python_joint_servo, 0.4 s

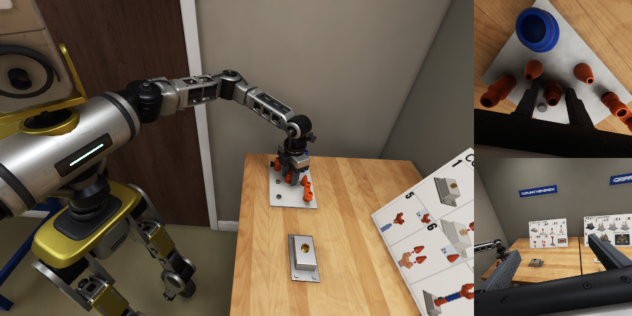R joints -38 71 117 132 -52 69 7, 237 -291 507, 82 56 -10, 57 -82 9, 110. L joints 66 72 -77 91 -98 80 71, 426 433 24, 0 1 -100, 79 -61 0, 42. Torso joints 432. Base. Camera 555 -197 624, -36 68 -64, 89 46 -1
right.servo_j([-0.657, 1.241, 2.038, 2.303, -0.901, 1.212, 0.127])
right.gripper.move(0.110)
left.servo_j([1.149, 1.263, -1.344, 1.580, -1.703, 1.398, 1.231])
left.gripper.move(0.042)
torso.move(0.432)
base.move(0.000, 0.000, 0.000)

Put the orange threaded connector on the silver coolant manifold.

left.gripper.move(0.000)
